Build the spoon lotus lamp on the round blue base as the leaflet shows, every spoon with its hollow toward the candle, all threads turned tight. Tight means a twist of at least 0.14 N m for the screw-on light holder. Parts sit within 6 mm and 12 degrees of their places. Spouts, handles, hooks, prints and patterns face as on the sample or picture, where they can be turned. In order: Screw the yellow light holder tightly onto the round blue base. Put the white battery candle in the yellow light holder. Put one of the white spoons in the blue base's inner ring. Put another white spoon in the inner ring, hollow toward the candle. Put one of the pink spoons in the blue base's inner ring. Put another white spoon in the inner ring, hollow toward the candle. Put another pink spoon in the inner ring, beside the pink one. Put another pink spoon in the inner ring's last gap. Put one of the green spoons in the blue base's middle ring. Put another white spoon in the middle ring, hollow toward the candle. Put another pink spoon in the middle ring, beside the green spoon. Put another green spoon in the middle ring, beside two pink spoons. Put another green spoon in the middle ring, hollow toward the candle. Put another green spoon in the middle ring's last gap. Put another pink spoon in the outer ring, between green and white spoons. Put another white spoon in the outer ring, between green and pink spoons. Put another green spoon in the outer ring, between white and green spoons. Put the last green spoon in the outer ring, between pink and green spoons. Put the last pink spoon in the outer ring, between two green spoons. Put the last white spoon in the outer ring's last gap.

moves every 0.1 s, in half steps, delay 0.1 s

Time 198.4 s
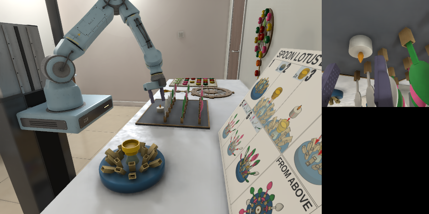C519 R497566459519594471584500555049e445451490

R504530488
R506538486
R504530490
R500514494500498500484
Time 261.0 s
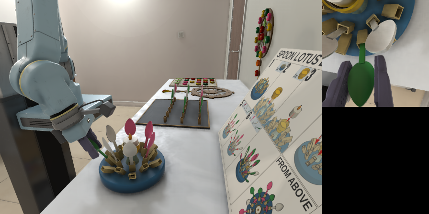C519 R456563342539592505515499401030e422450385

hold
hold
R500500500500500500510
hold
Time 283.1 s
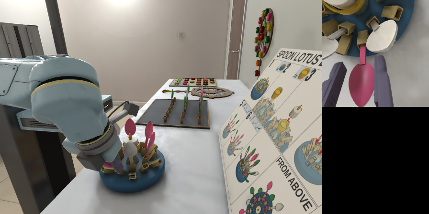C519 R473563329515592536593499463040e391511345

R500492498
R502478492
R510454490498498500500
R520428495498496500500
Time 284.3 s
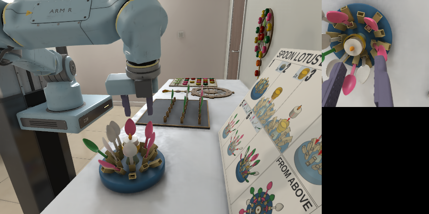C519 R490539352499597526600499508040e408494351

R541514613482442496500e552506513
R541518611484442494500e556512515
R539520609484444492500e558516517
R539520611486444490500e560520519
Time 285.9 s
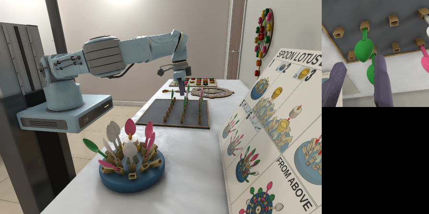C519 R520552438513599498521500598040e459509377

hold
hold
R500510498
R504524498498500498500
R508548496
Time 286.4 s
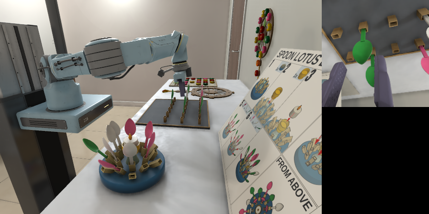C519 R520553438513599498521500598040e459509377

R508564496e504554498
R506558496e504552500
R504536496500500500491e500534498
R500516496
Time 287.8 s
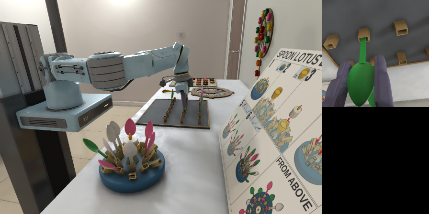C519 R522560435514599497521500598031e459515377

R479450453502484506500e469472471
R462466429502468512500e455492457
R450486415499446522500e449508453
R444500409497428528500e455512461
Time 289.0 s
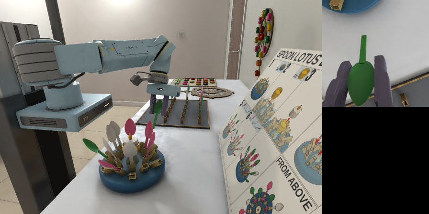C519 R487555385484594468410500544031e430509356

R467508447494486502500
R483510470
R494508488
hold
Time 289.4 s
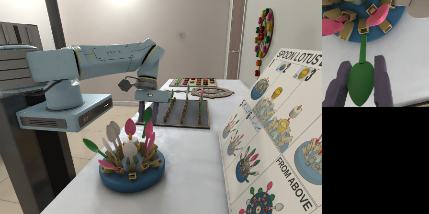C519 R481557375486592464406500535031e419511351

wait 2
R502502498
R502506496
R498514490
R494520486
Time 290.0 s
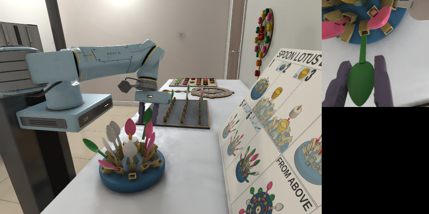C519 R481557374486592464407500536031e418512350

R494522486
R494522488
R496516490
R498508492
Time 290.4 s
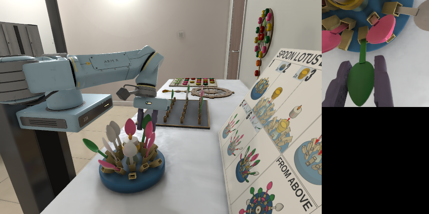C519 R480562371486592464407500536031e416517349

hold
hold
hold
R500500500500500500509
hold
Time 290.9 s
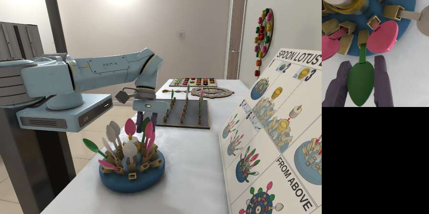C519 R480563370486592464407500536031e415519349

hold
hold
R500494504
R498480512
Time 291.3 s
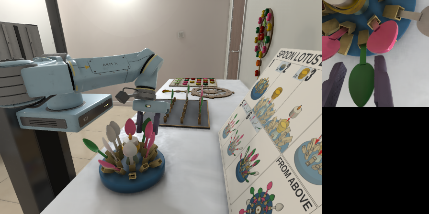C519 R480563370486592464407500536040e415518349

R501470532502502500500e514462506
R510464560502506500500e536454515
R520470589508518496500
R525482611516536490500
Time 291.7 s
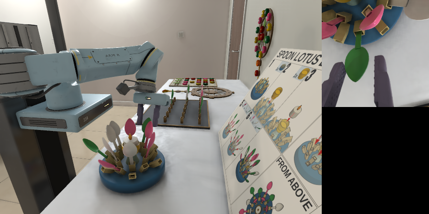C519 R481558377486593465407500538040e419511351

R527494619522550487500e557474529
R529498627526558483500e553492527
R531498625525562479500e547506523
R533498623523562475500e547510525
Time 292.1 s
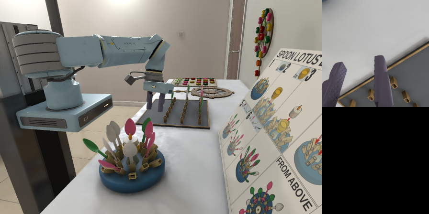C519 R486555403486598484425501566040e432505357

R535500623521564473500e549508529
R535500619517564470500e551502533
R535498619513564468500e557490541
R537496615509562468500e565478554
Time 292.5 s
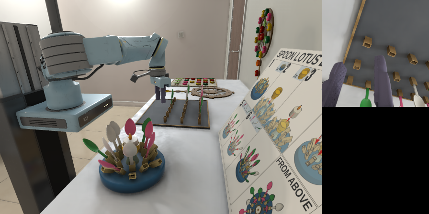C519 R494555429503600500464501593040e443506363

R537490609505560468500e570456572
R537486611501556470500e576438592
R531484605501544476500e570438600
R528490589500528486500e558460589
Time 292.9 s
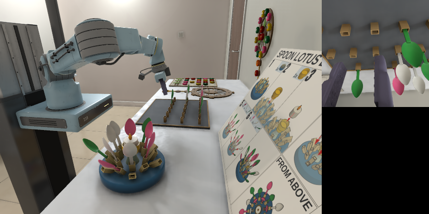C519 R502553453526596497508501600040e458496379

R522498565500514492500e542482567
R517508538e527502539
R508512516
R504508504
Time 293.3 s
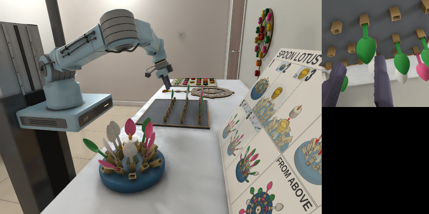C519 R507552468533594493521500598040e468491394

hold
hold
R502508498
R506520496
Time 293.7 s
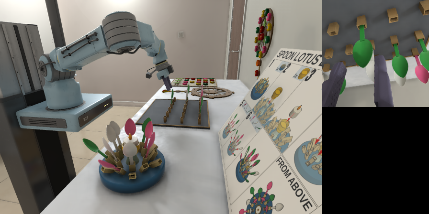C519 R507553469533594493521500598040e468492394

R514540496e508540500
R520554497500498500500e510554496
R516546494e508544498
R508526494500500500491e504526496
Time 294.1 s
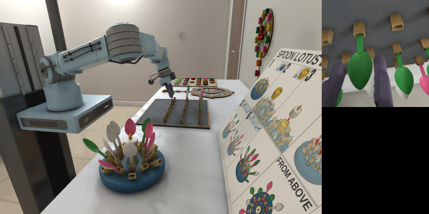C519 R511562468533594494520500598040e470500394

R502512494
hold
R500500496
R500500498
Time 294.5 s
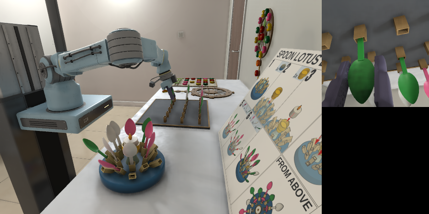C519 R511565467533594493520500598031e470503393

hold
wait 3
R502484500
R502466498
R502450490e486464494
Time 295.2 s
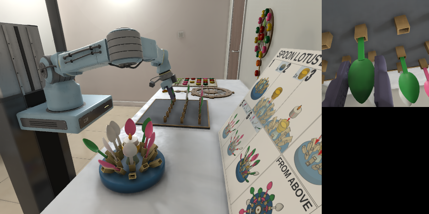C519 R511564467533594493520500598031e470502393

R501442474e476462481
R498452438500502502500e459474453
R494466404500506504500e442486429
R497484382502512510500e434500420
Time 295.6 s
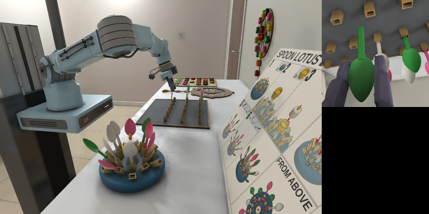C519 R511552457532595493522500598031e461494384

R499494374504518514500e432506424
R503502372506522516500e436510434
R503504370506522518500e439508444
R503504370506524518500e445512453
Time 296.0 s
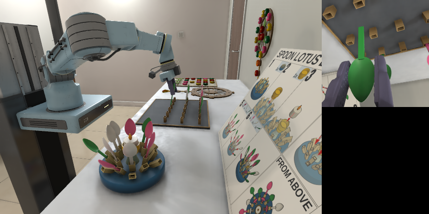C519 R511551430521598493535500594031e447496369

R503504372508524516500e449512459
R503506372508524516500e455514465
R501506372508522516500e461512471
R499508374510522516500e465514475
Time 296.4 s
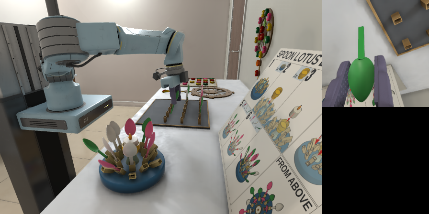C519 R512552402507600496551500586031e437499361

R495508374510524514500e469512479
R491506376510524514500e474512483
R487506376510522514500e482514488
R481506375510522512500e486512490
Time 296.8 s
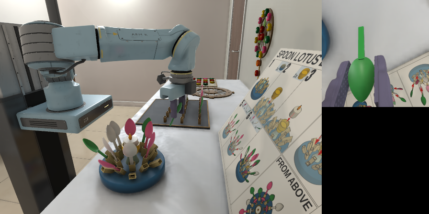C519 R511553378497600503563500577031e432501358

R475506375510522512500e488514492
R465504379510518510500
R459504385508514508500
R458504401504510504500
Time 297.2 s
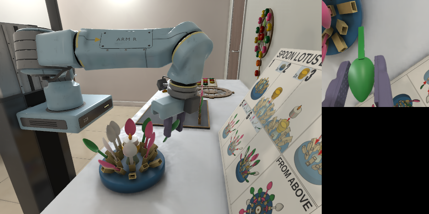C519 R505554351489599512574500567031e430504356

R464506419
R471508447
R481510472
hold
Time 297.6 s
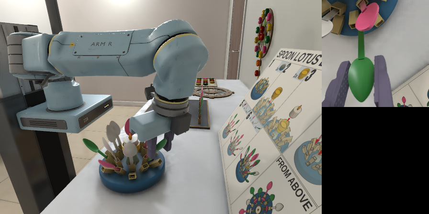C519 R497555333488598515577500564031e427506355

R498502498
hold
R500500500
hold
hold
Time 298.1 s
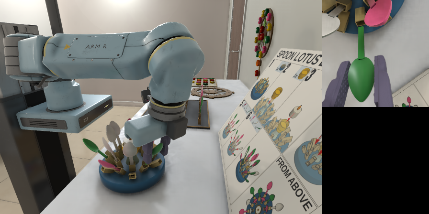C519 R496556332488598514577500564031e426506354

R500502502
R498506504
R494514508e488512494
R490520510e488516490
R490522512e482512492
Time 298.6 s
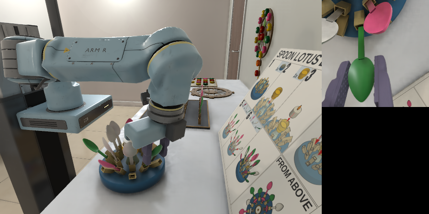C519 R495558333488598514577500564031e425508353

R490520512e482512492
R492516508
R496510504
hold
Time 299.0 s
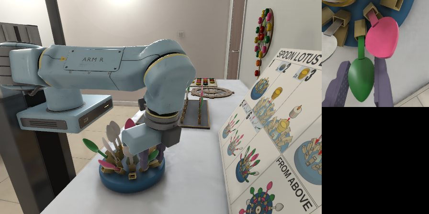C519 R493562335488598514577500564031e421510352

hold
hold
R500500500502500502509
hold
R500500500500500500500
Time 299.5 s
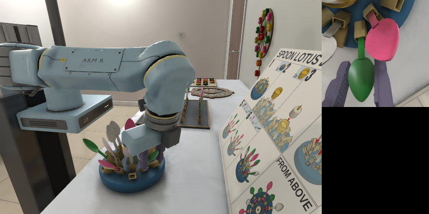C519 R493562335487598515577500564034e421510352

hold
R502490500
R508476500
R512454508
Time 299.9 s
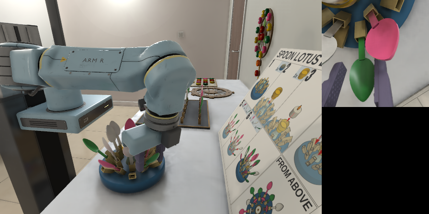C519 R493562335487598515577500564040e421510352

R513430520500498500500
R515426536498494498500
R521438559496492496500
R530464579494486496500e508474510
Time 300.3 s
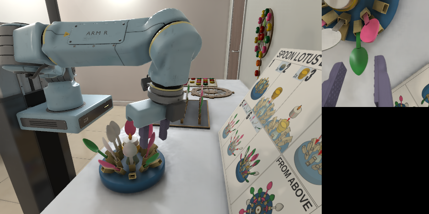C519 R497547341488598513576500566040e423498355

R541482601494478494500e520486512
R549498615492474492500e528496515
R551506617492472490500e536502517
R553512617492472488500e544510519
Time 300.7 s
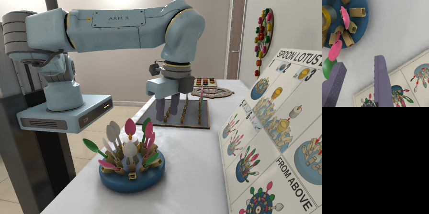C519 R504544360491599507566501575040e427496357

R553514619494472488500e551514523
R551516617494472488500e555516527
R551514617494472488500e559516533
R553514619494472488500e563518540
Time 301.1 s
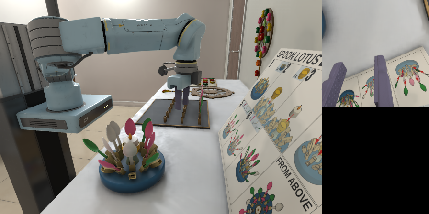C519 R516547386499600500549500587040e438499362

R553510619496472488500e565516546
R553506619496474488500e567514552
R551502619496478488500e567510558
R545502609498484492500e561506560
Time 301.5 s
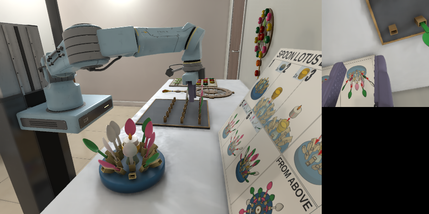C519 R527549412508600497530500596040e452502372

R540504591500490496500e553506557
R530510567500496498500e541512545
R519516540e525510529
R510514516e512510512
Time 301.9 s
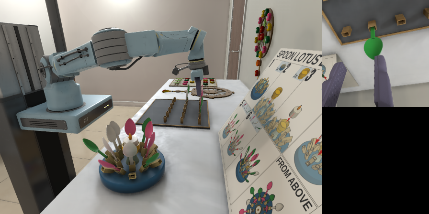C519 R536550433512599497521500598040e465504385

Re502506502
hold
hold
hold
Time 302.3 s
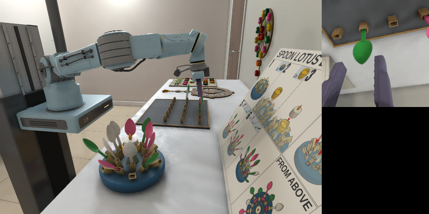C519 R537552434512599497521500598040e466505386

R502510498500498498500
R504526498
R508550496
R510566498500498500500e508552500
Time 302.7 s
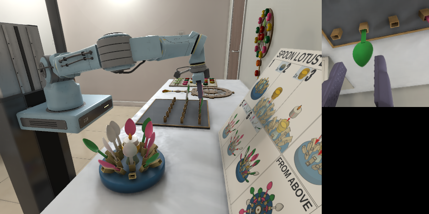C519 R537554433513599497521500598040e466507385

R506558496
R502536496500500500490
R500514494
hold
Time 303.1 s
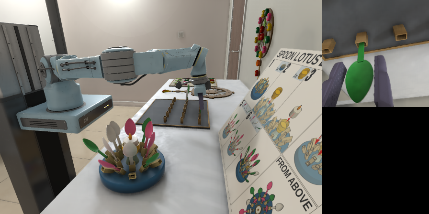C519 R539565433513599498520500598037e466515385

R500502496
hold
hold
hold
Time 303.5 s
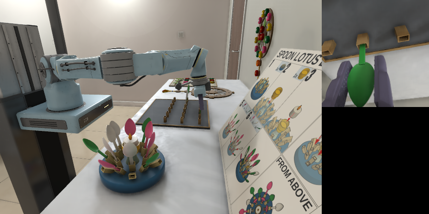C519 R539566432513599498520500598031e466515385

R502486498
R502470498
R500452494e494470498
R494444484e492468494
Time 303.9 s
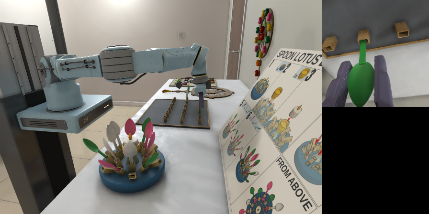C519 R539563432513599498520500598030e466513385

R481452458500498504500
R466464429502494508500
R454480407504488516500e451488449
R451492397503484522500e455500453
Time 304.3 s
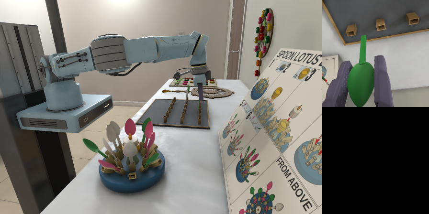C519 R534552420509600499517500599030e458506377

R451502397503482526500e461502461
R449504397503482528500e463496467
R449506395501482528500e469494473
R449508397499482528500e475492479
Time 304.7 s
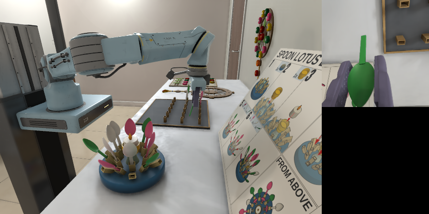C519 R524552401492600501505499600030e452506371

R449508399499482528500e478492483
R449508399499482528500e478494485
R448508401497484524500e480494486
R448508405497486522500e474498483
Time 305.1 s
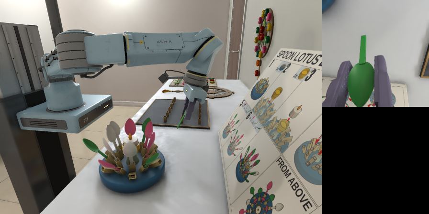C519 R513554379472596499492499600030e446505367

R452506417498490514500e474488483
R462506433498496508500
R471506457
R481510480
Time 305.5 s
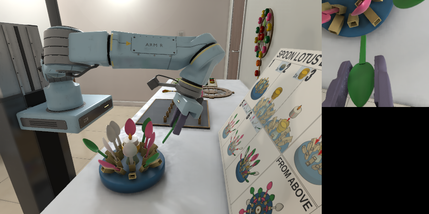C519 R503555360461592495485499599030e441503363

R490508492
hold
hold
hold
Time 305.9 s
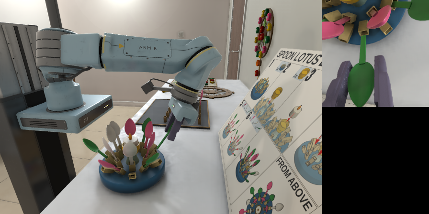C519 R500557357461592495485499599030e438504361

R500502500500498500500
R498506500
R492514498
R486520498
R484522498
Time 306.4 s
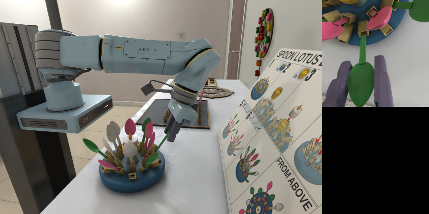C519 R499558357461592495484499599030e438505361

R484522498
R488518498
R494510498
hold
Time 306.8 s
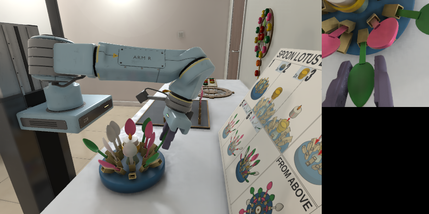C519 R496563357461592495484499599030e434508358

R500500500
hold
hold
R500500500500500500510
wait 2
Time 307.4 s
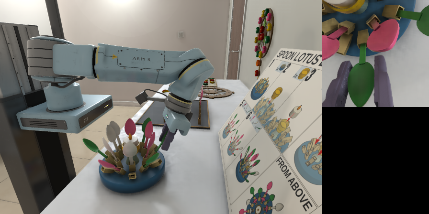C519 R496563357461592495484499599030e434508358

hold
R502492502
R508478508
R526468517500500498500
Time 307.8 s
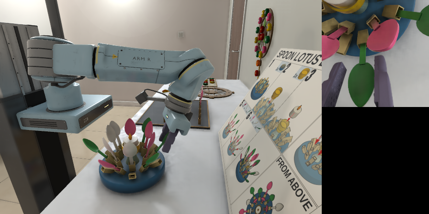C519 R496563357461592495484499599040e434508358

R551466525
R567472546500504494500e555492537
R572484570500508486500
R566496592503510478500
